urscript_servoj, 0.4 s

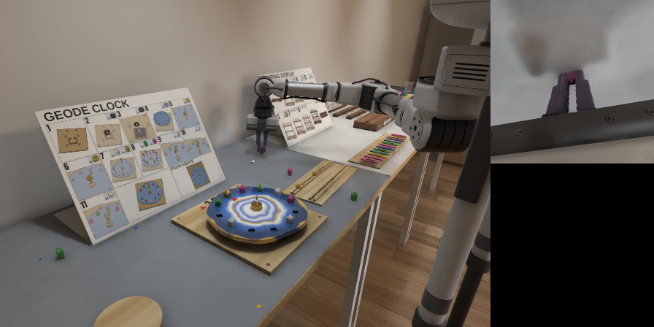R joints 43 90 -87 90 -90 93 -85, 799 22 28, 1 0 -100, -74 -67 0, 11. Torso joints 600. Base. Camera -14 777 426, 71 -59 -38, -64 -77 1
servoj([0.7450, 1.5698, -1.5165, 1.5734, -1.5771, 1.6225, -1.4808])
rq_move(230)
set_torso([0.600])
set_base([0.000, 0.000, 0.0000])

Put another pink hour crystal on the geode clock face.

servoj([0.7456, 1.6505, -1.4306, 1.7286, -1.4729, 1.6980, -1.3493])
rq_move(255)
